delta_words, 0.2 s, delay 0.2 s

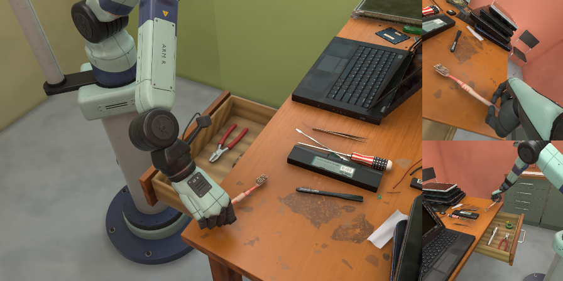R -56 671 452, 2 100 2, 73 0 -68, 0, tips 19 36 106, 19 55 108, 6 45 63, -10 43 56, -22 41 51. Camera 1447, -7 70 71, 100 10 0

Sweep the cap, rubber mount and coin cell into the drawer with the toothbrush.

R right 1 down 18 tipnear 1 tipleft 1t502516490i503484489m500500500r500499501l500500500
